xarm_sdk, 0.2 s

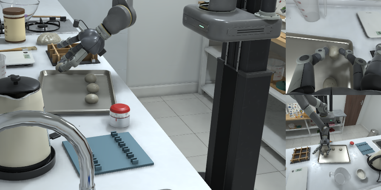R 625 -96 71, 74 -17 -65, -20 -98 3, 31, tips 0 -27 176, 30 125 157, 0 28 179, -30 125 157. Camera 1006 1550 643, -36 -85 -38, -93 38 4
arm.set_servo_cartesian([624.9, -95.8, 71.4, 176.9, -49.5, -9.2])
arm.set_gripper_position(174)
arm.move_thumb(0.0, -26.7, 176.3)
arm.move_index(30.3, 124.8, 156.6)
arm.move_middle(0.0, 27.7, 179.3)
arm.move_ring(-30.3, 124.6, 157.0)

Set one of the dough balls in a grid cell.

arm.set_servo_cartesian([617.2, -130.5, 94.3, 176.2, -49.8, -12.7])
arm.set_gripper_position(86)
arm.move_thumb(0.0, -24.5, 175.7)
arm.move_middle(0.0, 22.7, 178.3)
arm.move_ring(-30.3, 125.2, 157.0)
